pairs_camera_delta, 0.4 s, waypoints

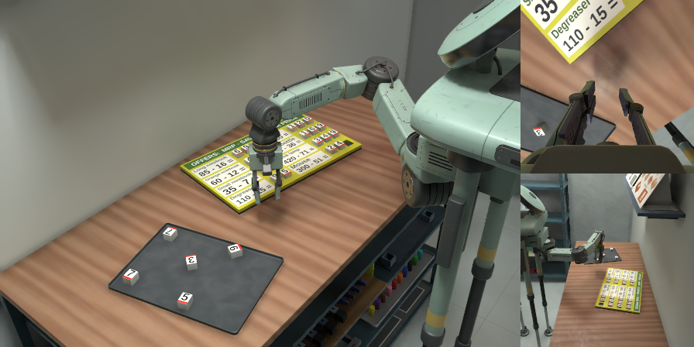R 19 54 1543, 4 82 57, 100 -6 1, 40. Base. Camera 1025, -4 -82 -57

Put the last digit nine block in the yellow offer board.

position x=-77 y=+86 z=-80 rotation rx=-0.7 ry=-14.6 rz=-9.5 | base forward=+0 left=+0 turn_left=+0.0
